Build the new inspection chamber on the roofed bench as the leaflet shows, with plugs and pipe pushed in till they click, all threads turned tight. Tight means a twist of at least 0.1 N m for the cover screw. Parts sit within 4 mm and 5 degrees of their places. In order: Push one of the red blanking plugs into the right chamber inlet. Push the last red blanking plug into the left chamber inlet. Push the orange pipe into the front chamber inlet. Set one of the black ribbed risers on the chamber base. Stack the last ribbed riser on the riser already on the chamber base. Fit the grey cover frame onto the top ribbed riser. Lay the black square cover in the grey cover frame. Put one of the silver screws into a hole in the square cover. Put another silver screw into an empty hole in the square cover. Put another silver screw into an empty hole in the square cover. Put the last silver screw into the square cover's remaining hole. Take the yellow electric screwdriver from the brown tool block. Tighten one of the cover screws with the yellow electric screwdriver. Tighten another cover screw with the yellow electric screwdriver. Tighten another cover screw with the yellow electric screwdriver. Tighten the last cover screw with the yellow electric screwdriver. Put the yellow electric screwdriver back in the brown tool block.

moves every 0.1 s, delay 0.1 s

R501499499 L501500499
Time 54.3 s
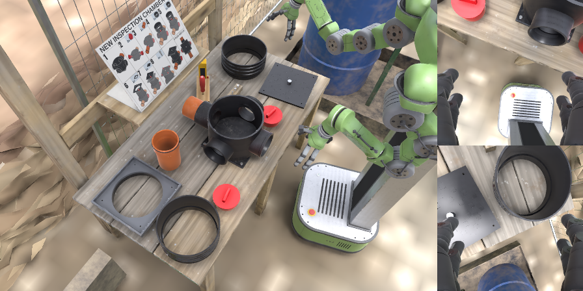C556 R581796627466594503441476577126t518426647i518574647m482574647r482426647e640766564 L585795437468594510522497597126t518574647i518426647m482426647r482574647e668776410

L500500498
L498501496499499501500
L495501492498498502500
L491502487496496503500
L487503482494494505500
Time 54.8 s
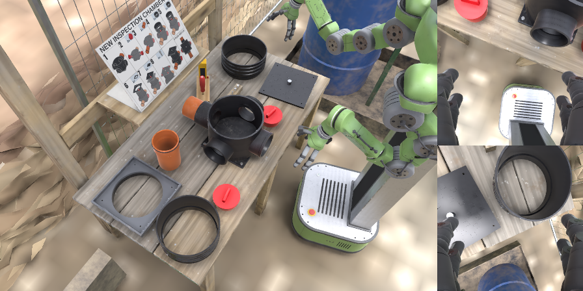C556 R581796627466594503441476577126t518426647i518574647m482574647r482426647e640766564 L584795435466594508521499598126t518574647i518426647m482426647r482574647e668777410

L484503478491493506500e500502500
L481503473490492508500
L478501469488491510500
L476499465486490511500e499503501
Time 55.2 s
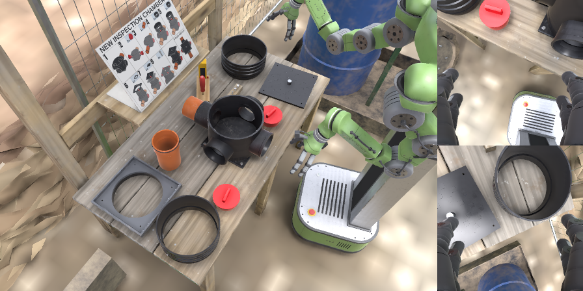C556 R581796627466594503441476577126t518426647i518574647m482574647r482426647e640766564 L577797426459591495511511599126t518574647i518426647m482426647r482574647e667777410

L474496462485490513500e499502501
L473493460484490515500e500503501
L472489460482491516500e499505501
L472483460481492518500e498503501
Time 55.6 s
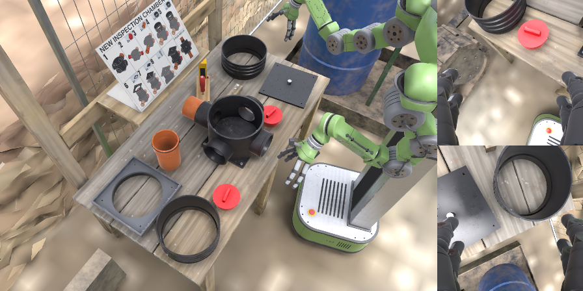C556 R581796627466594503441476577126t518426647i518574647m482574647r482426647e640766564 L566795411446579470494531595126t518574647i518426647m482426647r482574647e667779411

L471479462480493519500e499504502
L471475467479495521500e498504502
L471472473478499521500e498504502
L471469481478502521500e498504502
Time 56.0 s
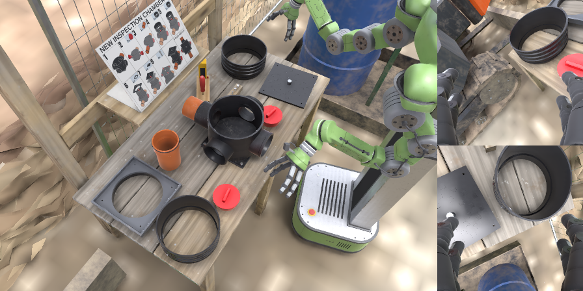C556 R581796627466594503441476577126t518426647i518574647m482574647r482426647e640766564 L553786395433551446474552582126t518574647i518426647m482426647r482574647e666781412

L471466491477506521500
L471466502477510519500
L471467513476514517500
L472468524475518515500
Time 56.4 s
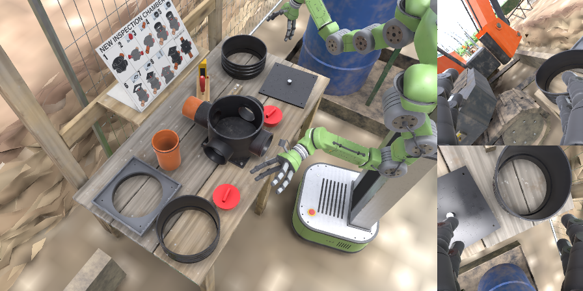C556 R581796627466594503441476577126t518426647i518574647m482574647r482426647e640766564 L540772391420512441462566565126t518574647i518426647m482426647r482574647e664783414

L474469534474521513500
L476470543472522510500e494503504
L480473550471523507500e492501504
L484477554469524505500e492501504
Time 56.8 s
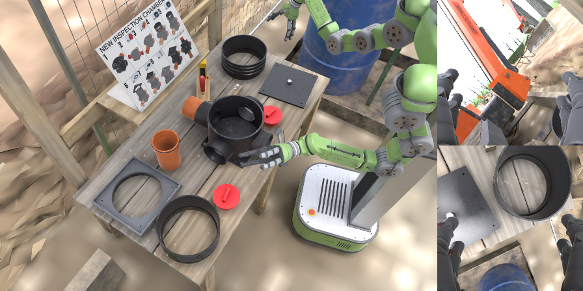C556 R581796627466594503441476577126t518426647i518574647m482574647r482426647e640766564 L529758405408479466464580548126t518574647i518426647m482426647r482574647e662785415

L488484556466523503500
L492491556464522501500
L496499554463521500500e488501503
L498509549463519498500e487502503
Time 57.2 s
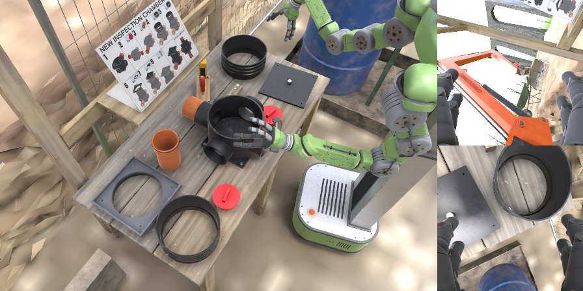C556 R581796627466594503441476577126t518426647i518574647m482574647r482426647e640766564 L523751430405469509471594517126t518574647i518426647m482426647r482574647e658785416

L499518543462517496500e487503502
L500525535462515494500e486501502
L501532524463513493500e485501502
L502536514463512491500e485500501
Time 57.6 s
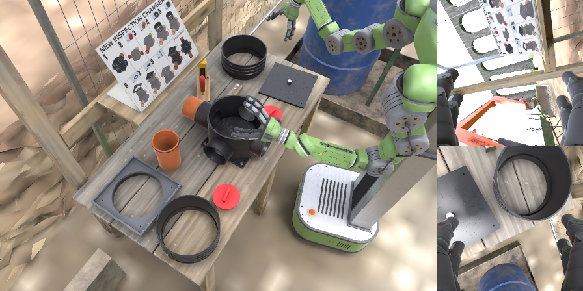C556 R581796627466594503441476577126t518426647i518574647m482574647r482426647e640766564 L522758449411488543474593472126t518574647i518426647m482426647r482574647e653786417

L502538505464510490500e484500501
L502537496466507490500e484499501
L502537487467505490500e485499501
L503534480469504489500e485499500
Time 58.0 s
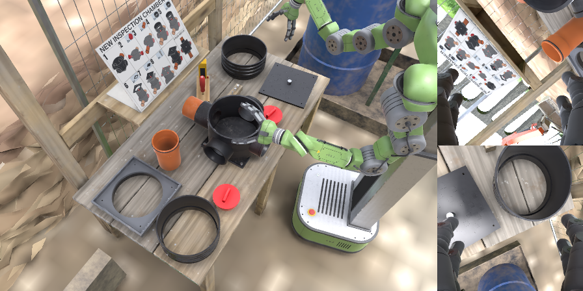C556 R581796627466594503441476577126t518426647i518574647m482574647r482426647e640766564 L523775453418524552478570432126t518574647i518426647m482426647r482574647e647786417

L505530475471503489500e486499500
L506526472473502489500e487499500
L506522470476500490500e488498500
L506517470478499490500e489498500
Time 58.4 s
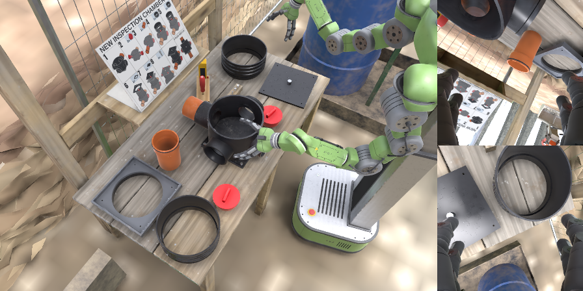C556 R581796627466594503441476577126t518426647i518574647m482574647r482426647e640766564 L525789443426555538483539410126t518574647i518426647m482426647r482574647e642785418

L507513470480499491500e489498500
L507510472483499492500e491499500
L507508475486499493500e492499500
L506505479489498494500e493499500
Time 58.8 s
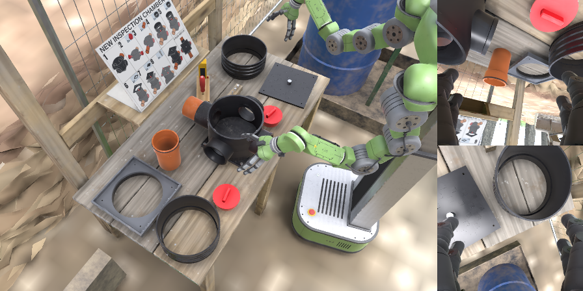C556 R581796627466594503441476577126t518426647i518574647m482574647r482426647e640766564 L527796430433572519487514402126t518574647i518426647m482426647r482574647e638785418

L505503483491498495500e494499500
L504501487493499497500e496499500
L503500492496500498500e496499500
Le498500500
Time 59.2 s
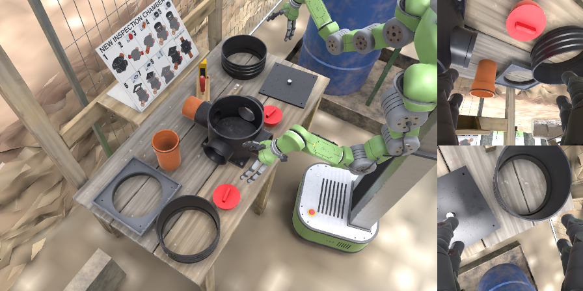C556 R581796627466594503441476577126t518426647i518574647m482574647r482426647e640766564 L529797423438578508489501401126t518574647i518426647m482426647r482574647e637784418

hold
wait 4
L501499498
hold
hold
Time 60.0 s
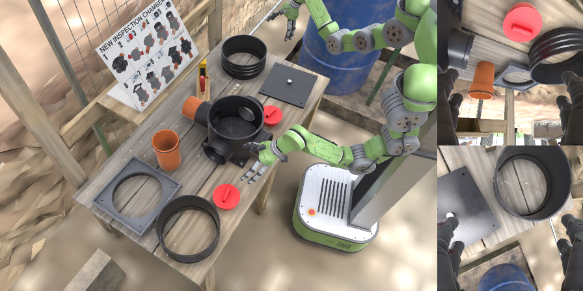C556 R581796627466594503441476577126t518426647i518574647m482574647r482426647e640766564 L530797422439579506489500401126t518574647i518426647m482426647r482574647e636784418

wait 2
R500500499502499499500
R500502500504497498500
R500505502507495495500
R500507504511492493500
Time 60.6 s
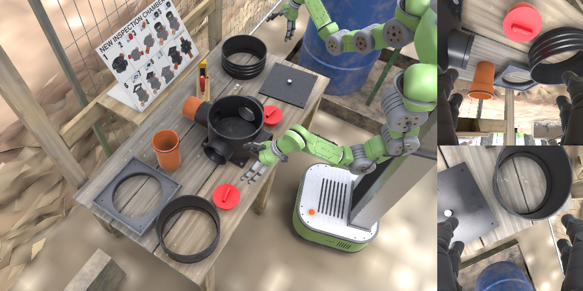C556 R581797627468594505439475575126t518426647i518574647m482574647r482426647e640766564 L530797422439579507489500401126t518574647i518426647m482426647r482574647e636784418

R499509505515489490500
R499509507518486487500
R499508508520483484500
R498506508523480482500
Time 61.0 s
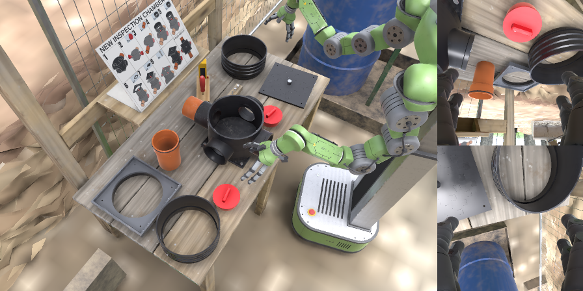C556 R581801631481596522423471557126t518426647i518574647m482574647r482426647e637768560 L530797422439579506489500401126t518574647i518426647m482426647r482574647e636784418

R496501509526476478500 L501500499
R493494509529473474500
R490487507531470470500
R484477503533468466500
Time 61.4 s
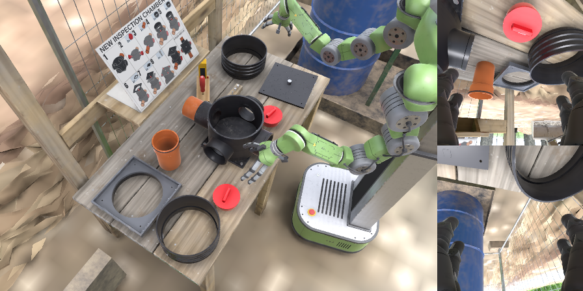C556 R579801636498585553402488516126t518426647i518574647m482574647r482426647e633771553 L530797422439579506489500401126t518574647i518426647m482426647r482574647e636784418

R476467497536466461500e493507470 Le499501500
R466457489538464457500
R455449477541463453500
R447444464543464450500
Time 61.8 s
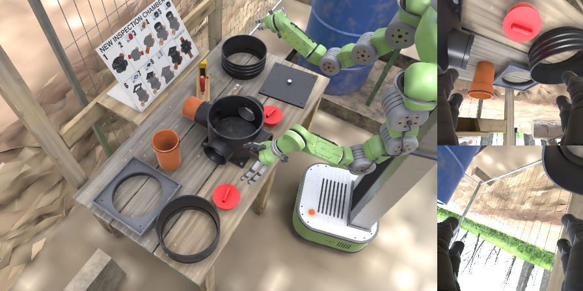C556 R568785635501547588415547475126t518426647i518574647m482574647r482426647e630774541 L530797422439579506489500401126t518574647i518426647m482426647r482574647e636784418

R442441453545467451500
R443443449546471454500
R448449453544475458500
R454456460541478463500
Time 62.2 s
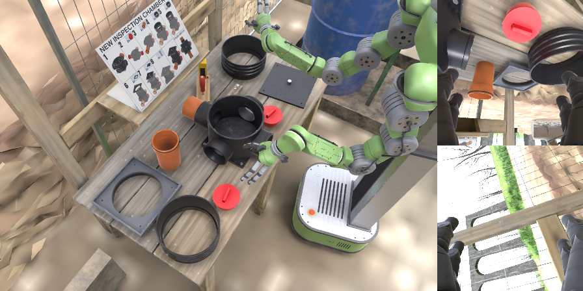C556 R543760617472495596477597498126t518426647i518574647m482574647r482426647e631778529 L530798422439579507489500401126t518574647i518426647m482426647r482574647e636785418

R461462465539481467500
R465470466539482469500
R467476462540483469500
R469481457541484470500
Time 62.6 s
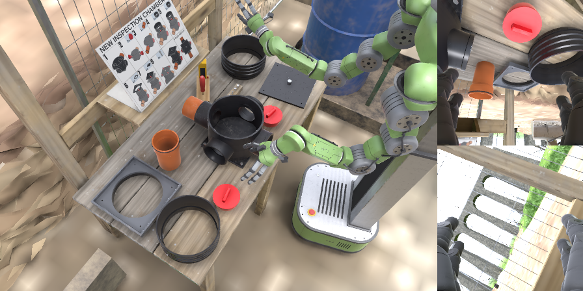C556 R525745601440469573518584551126t518426647i518574647m482574647r482426647e633780527 L530797422439579507489500401126t518574647i518426647m482426647r482574647e636785418

R471481452544485472500
R473479449546486474500
R477478446548487477500
R483478444549487480500
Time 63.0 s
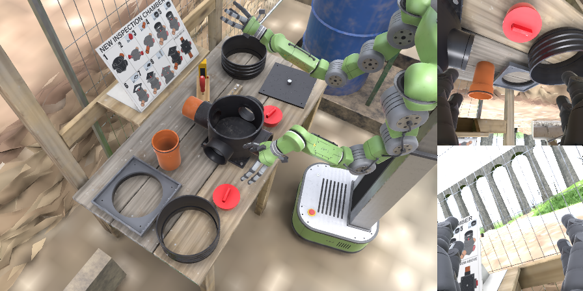C556 R512737580414463536528527592126t518426647i518574647m482574647r482426647e635780528 L530797422439579507489500401126t518574647i518426647m482426647r482574647e636785418

R489482445551487482500
R494489448552488484500
R499497453552489486500
R503503459552489487500
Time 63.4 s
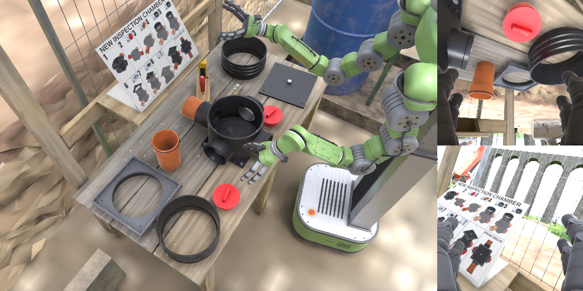C556 R506733556403475498510453587126t518426647i518574647m482574647r482426647e633779529 L530797422439579507489500401126t518574647i518426647m482426647r482574647e636785418

R507508466552489488500
R511513473550489489500
R514516481548489490500
R516519488547489491500
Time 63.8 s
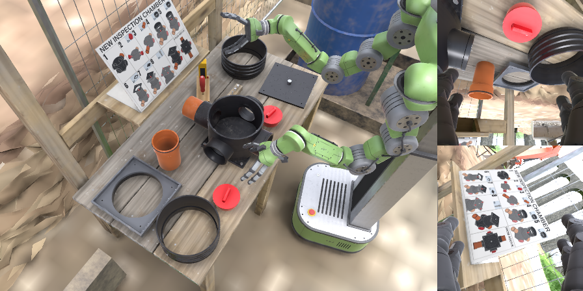C556 R509738542403503475489406533126t518426647i518574647m482574647r482426647e630777531 L530797422439579507489500401126t518574647i518426647m482426647r482574647e636785418

R517521494546489491500
R518524499544490490500
R519525504542490489500
R520526508540490488500
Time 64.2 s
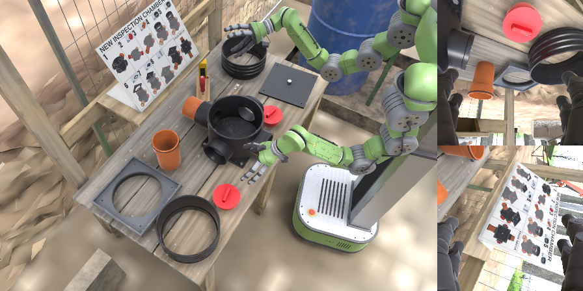C556 R516749540410533473476409467126t518426647i518574647m482574647r482426647e629775532 L530797422439579507489500401126t518574647i518426647m482426647r482574647e636785418

R521525511538491487500
R522524514535492487500
R522521515531492487500
R521517516528493487500e494500497
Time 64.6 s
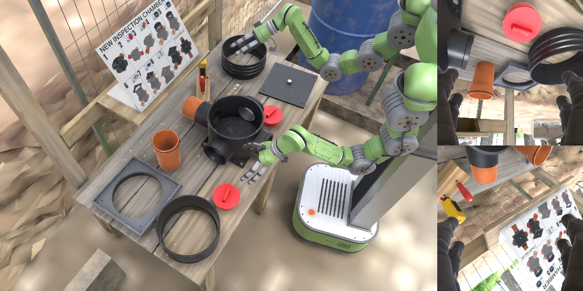C556 R525760546421560487470444423126t518426647i518574647m482574647r482426647e628774531 L530797422439579507489500401126t518574647i518426647m482426647r482574647e636785418

R520513516525494488500e494500497
R519510516522495489500e495499497
R518506514519495490500e497498498
R516505512516496491500
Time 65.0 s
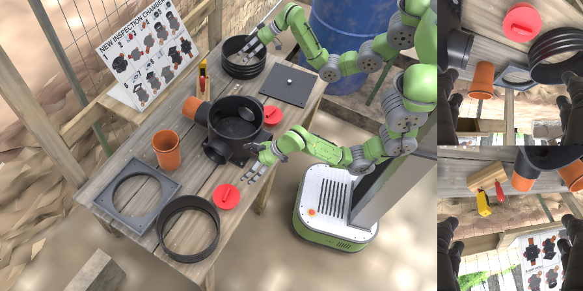C556 R533766553432573504471479407126t518426647i518574647m482574647r482426647e627774530 L530797422439579507489500401126t518574647i518426647m482426647r482574647e636785418

R513503510512497492500
R511502508509498494500
R508501505507498496500
R505500503
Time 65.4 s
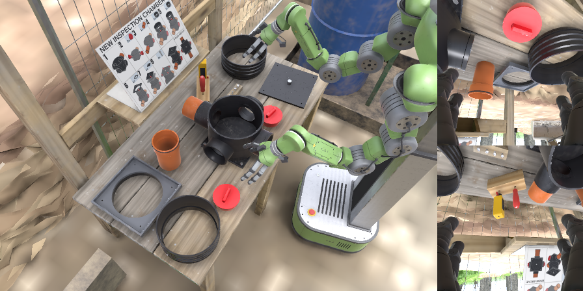C556 R539768557439578514474497403126t518426647i518574647m482574647r482426647e626774529 L530797422439579507489500401126t518574647i518426647m482426647r482574647e636785418

R502500501501500499500
hold
hold
hold
